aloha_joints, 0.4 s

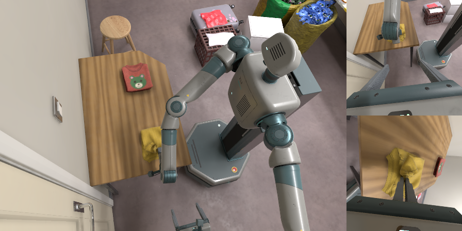R joints 72 -23 -114 51 -102 111 78, 531 64 45, -1 -72 -70, 0 -70 72, 6. L joints 68 81 -77 101 -55 72 -80, 492 418 217, 0 -64 -76, -100 0 0, 109. Torso joints 739. Base. Camera 653 443 1387, -17 -39 -90, -97 24 8
[1.186, 1.422, -1.337, 1.756, -0.961, 1.249, -1.404, 0.85, 1.260, -0.395, -1.998, 0.888, -1.773, 1.941, 1.362, 0.05, 0.739, 0.000, 0.000, 0.000]

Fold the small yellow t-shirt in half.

[1.187, 1.422, -1.336, 1.758, -0.962, 1.248, -1.401, 0.85, 1.260, -0.389, -1.998, 0.901, -1.773, 1.942, 1.370, 0.05, 0.739, 0.000, 0.000, 0.000]
